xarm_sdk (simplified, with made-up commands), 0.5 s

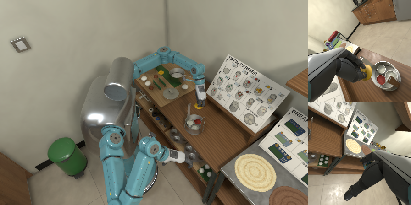R 401 -313 1052, 0 0 -100, 100 0 0, 96, tips 15 -12 123, 21 106 124, 4 106 125. L 554 122 968, 0 1 -100, -29 96 1, 6, tips 15 -34 125, 24 -57 126, 6 -53 125. Base. Camera 393 -703 1947, -10 65 -75, 99 5 -9
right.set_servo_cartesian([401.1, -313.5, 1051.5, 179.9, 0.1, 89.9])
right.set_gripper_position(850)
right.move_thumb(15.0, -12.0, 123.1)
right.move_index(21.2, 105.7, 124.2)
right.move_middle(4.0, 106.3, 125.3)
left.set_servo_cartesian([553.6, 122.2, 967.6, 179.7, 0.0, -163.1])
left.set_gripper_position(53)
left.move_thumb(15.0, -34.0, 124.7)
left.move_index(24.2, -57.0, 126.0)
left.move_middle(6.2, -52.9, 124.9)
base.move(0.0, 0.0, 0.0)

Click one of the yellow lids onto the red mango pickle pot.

right.set_servo_cartesian([400.9, -313.0, 1051.5, 179.9, 0.0, 89.9])
right.move_index(21.2, 105.6, 124.3)
left.set_servo_cartesian([557.3, 114.7, 967.9, 180.2, 0.1, -163.4])
left.set_gripper_position(0)
left.move_thumb(16.4, -44.3, 121.6)
left.move_index(22.8, -49.7, 123.7)
left.move_middle(6.2, -50.9, 123.4)
base.move(-0.1, 0.1, 0.0)
